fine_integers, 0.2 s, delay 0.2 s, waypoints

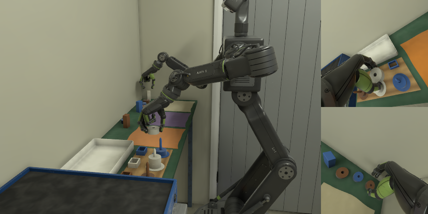R 578 -381 124, 0 0 -100, 100 0 0, 42, tips 15 18 125, 24 76 125, 7 75 125, -10 40 66, -21 39 59. L 370 436 136, 1 0 -100, -99 -17 -1, 41, tips 15 -16 124, 24 -73 125, 6 -72 125, -11 -43 56, -22 -42 51. Base. Camera 135 1478 532, 18 -94 -28, -98 -18 -2
57783,-38137,12359,-22210,-22204,39,4212,1521,1837,12461,2354,7555,12549,650,7541,12543,-967,4000,6611,-2093,3930,5944,36992,43630,13586,-23962,20247,-50,4118,1531,-1623,12435,2393,-7290,12531,585,-7192,12503,-1056,-4256,5602,-2198,-4167,5067,0,0,0

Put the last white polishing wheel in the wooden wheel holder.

57752,-38110,12375,-22214,-22206,32,4216,1534,1810,12464,2358,7519,12597,648,7560,12548,-970,4003,6624,-2070,3931,5947,35173,49218,11999,-23950,20236,-63,2644,1587,-3063,12228,2306,-6721,12425,575,-6409,12236,-1078,-4278,5578,-2156,-4167,5060,-31,-57,-2
